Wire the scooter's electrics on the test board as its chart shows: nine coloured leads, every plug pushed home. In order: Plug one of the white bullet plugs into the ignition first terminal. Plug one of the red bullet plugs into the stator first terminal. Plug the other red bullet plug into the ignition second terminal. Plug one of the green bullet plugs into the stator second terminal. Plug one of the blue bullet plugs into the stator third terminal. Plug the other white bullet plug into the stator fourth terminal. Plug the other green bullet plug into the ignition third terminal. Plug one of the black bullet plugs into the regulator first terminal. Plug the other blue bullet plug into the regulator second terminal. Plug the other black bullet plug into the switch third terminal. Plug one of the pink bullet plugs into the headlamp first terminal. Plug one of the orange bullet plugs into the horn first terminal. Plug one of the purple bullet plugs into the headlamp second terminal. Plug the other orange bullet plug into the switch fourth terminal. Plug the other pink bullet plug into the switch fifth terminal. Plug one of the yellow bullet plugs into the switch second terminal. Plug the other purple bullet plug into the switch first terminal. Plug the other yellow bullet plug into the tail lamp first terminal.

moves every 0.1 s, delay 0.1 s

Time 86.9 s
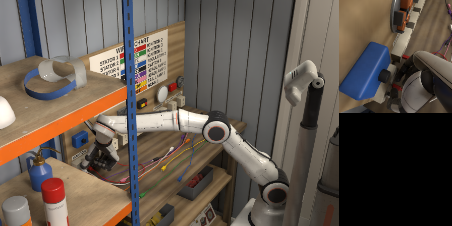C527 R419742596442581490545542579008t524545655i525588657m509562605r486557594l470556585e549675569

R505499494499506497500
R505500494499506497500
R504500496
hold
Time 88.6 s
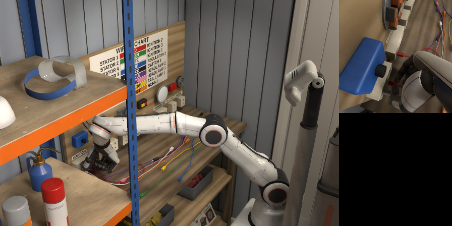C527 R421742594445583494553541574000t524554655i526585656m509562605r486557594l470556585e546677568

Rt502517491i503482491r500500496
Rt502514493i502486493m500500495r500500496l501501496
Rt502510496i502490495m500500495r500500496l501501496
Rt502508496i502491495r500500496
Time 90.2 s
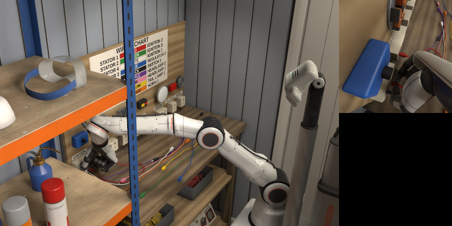C527 R419743595445583494554541574000t522555654i526584656m509564589r486561579l469560572e543680568

R496499504t506519490
R494499505
hold
hold
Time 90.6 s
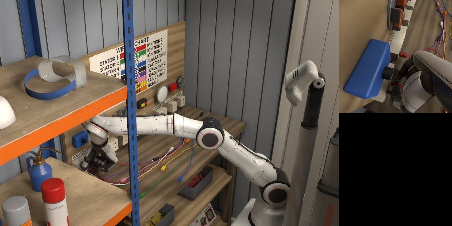C527 R419743595445583494554541574000t521555654i525585656m509564589r486561579l469560572e543681569

hold
hold
R493499506
R492499507
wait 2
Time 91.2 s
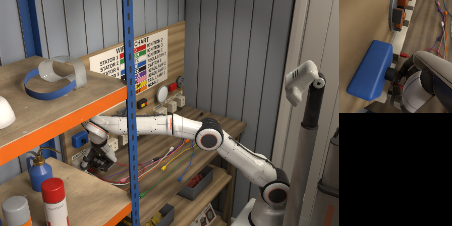C527 R418742596445583494554541574000t521555653i525585656m509564589r486561579l469560572e542682569

hold
R496499504
R498499503
R499499502
R500499501
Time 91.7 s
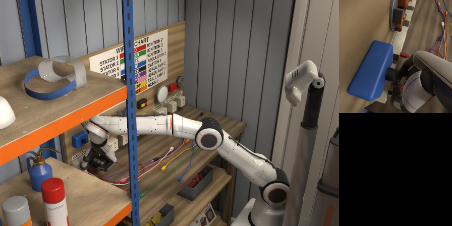C527 R418742596445583494553541574000t521555654i525584656m509564589r486561579l469560572e542682569

R500499501
hold
R500499501
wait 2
R502499500
R503499498
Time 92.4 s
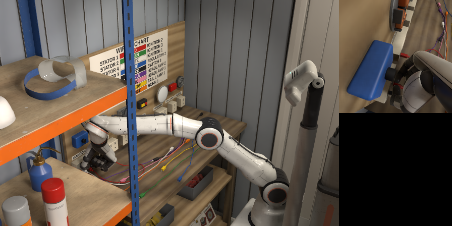C527 R418742596445583494553541574000t521555654i525584656m509564589r486561579l469560572e543681569

R503499498t506517491i504482490
Rt506518490
Rt505519489i503480488
hold
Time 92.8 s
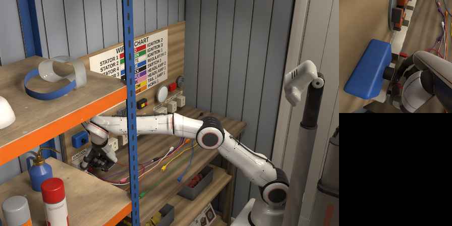C527 R419743595445583493553541574000t524555654i529585657m509564589r486561579l469560572e543680569

hold
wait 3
R503499499
R504499498
R503499498500501500500
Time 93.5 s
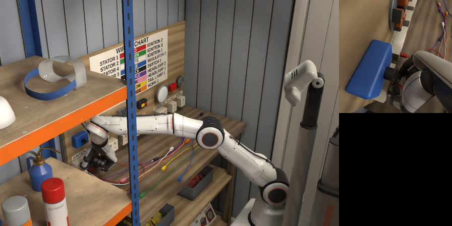C527 R418742595445583493553541574000t522555654i526584657m509564589r486561579l469560572e544680569

hold
hold
R501499500500500500500
hold
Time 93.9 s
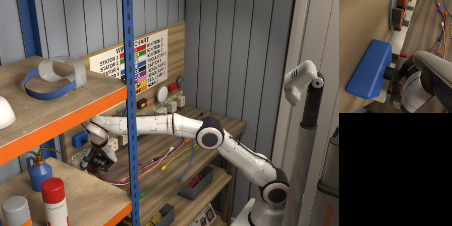C527 R418743595445583494553541574000t523555654i526584657m509564589r486561579l469560572e543681568

hold
hold
R501499500500500500500
hold
hold
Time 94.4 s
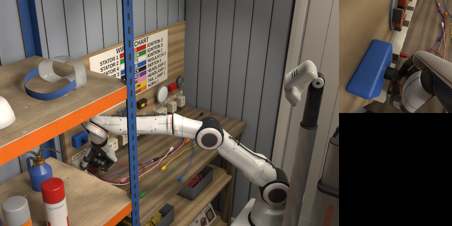C527 R418743595446584493553541574000t522555654i526584657m509564589r486561579l469560572e543681569

hold
R501499500500500500500
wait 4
Rt502511495i502488494
Rt500501500i500499500
Rt500499500i500501500
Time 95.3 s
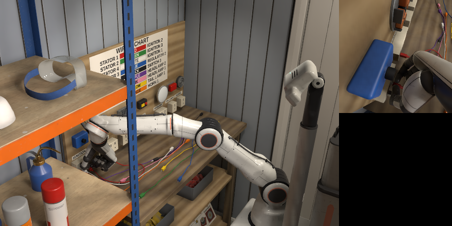C527 R418742595446584493553540574000t522555654i525584657m509564589r486561579l469560572e542682569

Rt500498500i500502500
Rt500497500i500503500
Rt500496500i500503500
Rt500496500i499505500
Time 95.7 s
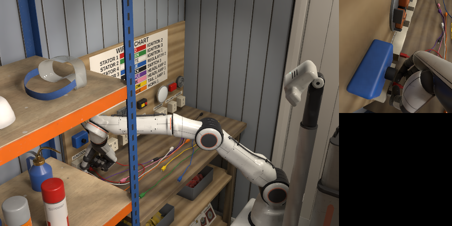C527 R418743595446584493553540574000t522553654i525586657m509564589r486561579l469560572e543682569

Rt500496500i499503500r501500500l499500500
Rt500496500i499500500
Ri500498500
Rr499500500l501500500
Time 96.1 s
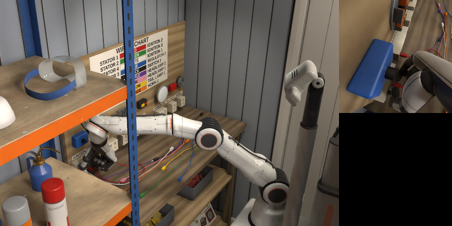C527 R418743595446584493553540574006t522549654i525590657m509564589r487561579l468560572e543682569

Rt500499501l501500500
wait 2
R503499500500500501500
R504499500501501501500
R503498500t500501500
